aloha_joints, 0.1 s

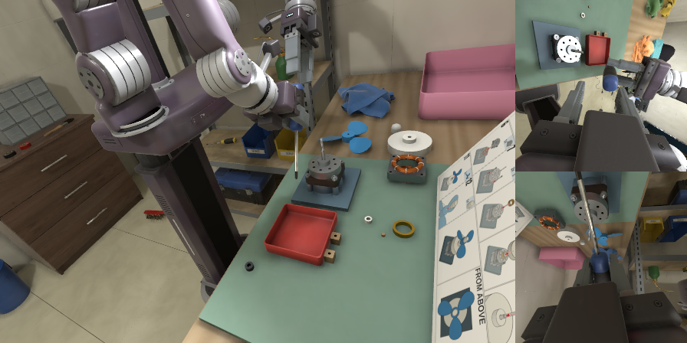R joints 4 14 31 121 83 43 5, 362 -58 228, 14 67 -73, -98 1 -17, 29. L joints -2 -5 38 118 69 45 -61, 348 33 295, 11 -67 -74, -12 -74 66, 52. Torso joints 802. Base. Camera 584 -545 497, -49 66 -57, 87 43 -24
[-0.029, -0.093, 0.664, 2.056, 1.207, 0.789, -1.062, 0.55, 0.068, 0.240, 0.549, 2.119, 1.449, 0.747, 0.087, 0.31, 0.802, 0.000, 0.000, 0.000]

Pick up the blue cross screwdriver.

[-0.041, -0.089, 0.676, 2.066, 1.295, 0.815, -1.136, 0.55, 0.069, 0.239, 0.553, 2.119, 1.455, 0.750, 0.080, 0.00, 0.803, 0.000, 0.000, 0.000]
